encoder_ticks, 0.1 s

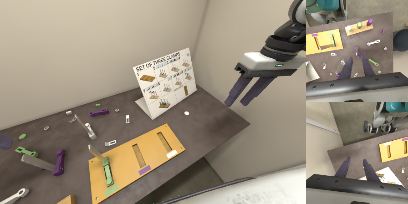R joints 113 80 -88 120 -74 109 -129, 339 -370 1068, 0 0 -100, 15 99 0, 50. L joints 136 74 -110 123 -66 105 -117, 327 330 1087, 0 0 -100, -24 97 0, 34. Torso joints 369. Base. Camera 149 -18 1340, 68 -15 -72, -22 -97 0
3329,2961,1051,3408,1204,3291,575,50,3599,2895,800,3443,1295,3241,716,34,369,0,0,2048

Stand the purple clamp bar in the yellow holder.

3329,2962,1051,3408,1203,3291,575,50,3547,2917,782,3478,1239,3192,711,34,369,0,0,2048
